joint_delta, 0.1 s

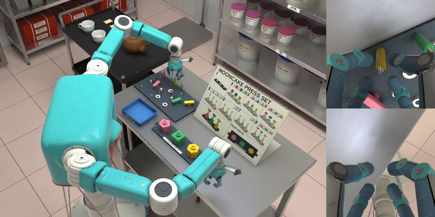R joints 84 45 -72 77 -88 90 27, 547 -205 103, -1 0 -100, -93 -36 1, 27, tips 0 -20 123, 20 0 123, 0 20 123, -20 0 123. L joints 78 92 -89 95 -78 72 -17, 432 508 71, 0 0 -100, 83 -56 0, 30, tips 0 22 122, 22 0 123, 0 -22 123, -22 0 123. Torso joints 425. Base. Camera 319 -1009 1339, 2 71 -71, 100 -4 -1

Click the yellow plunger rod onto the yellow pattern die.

R500500500500500500500501t500500500i500500500m500500500r500500500 L483492496498492479503493t500496499i493500498m500507498r507500498 B500500500
